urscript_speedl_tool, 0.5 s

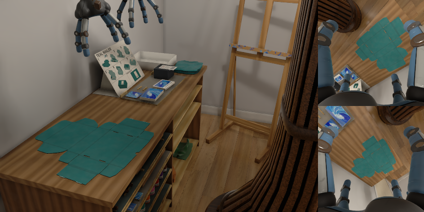R -98 290 1551, 11 99 -12, -25 -9 -96, 195, tips 0 -110 179, 109 0 179, 0 109 179, -109 0 179. L -218 304 1178, 21 97 -8, -36 0 -93, 195, tips 0 110 179, 110 0 179, 0 -110 179, -110 0 179. Base. Camera 803, 0 43 90, 100 0 0

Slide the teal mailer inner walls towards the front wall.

speedl(in_tool([0.030, -0.067, 0.020, 0.11, 0.12, 0.18]), a=5) # right
rq_move(0) # right
set_thumb([0.000, 0.000, 0.000]) # right
set_index([0.000, 0.000, 0.000]) # right
set_middle([0.000, 0.000, 0.000]) # right
set_ring([0.000, 0.000, 0.000]) # right
speedl(in_tool([0.000, 0.001, -0.001, 0.00, 0.00, 0.00]), a=5) # left
rq_move(0) # left
set_thumb([0.000, 0.000, 0.000]) # left
set_index([0.000, 0.000, 0.000]) # left
set_middle([0.000, 0.000, 0.000]) # left
set_ring([0.000, 0.000, 0.000]) # left
set_base([0.000, 0.000, 0.000])
